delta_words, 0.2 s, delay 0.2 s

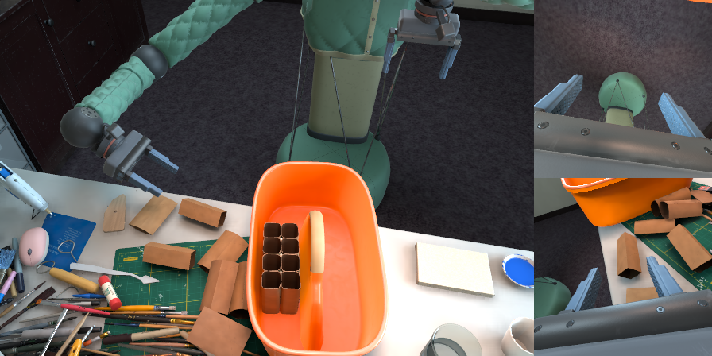R -230 700 639, 83 47 -30, -33 -2 -94, 66. L 321 511 792, 0 100 0, -98 0 20, 110. Camera 797, 0 74 68, 100 0 0

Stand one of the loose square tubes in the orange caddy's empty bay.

R right 14 down 31 near 8 tipaway 1 cw 3 tipright 2 L right 2 away 2 tipaway 0
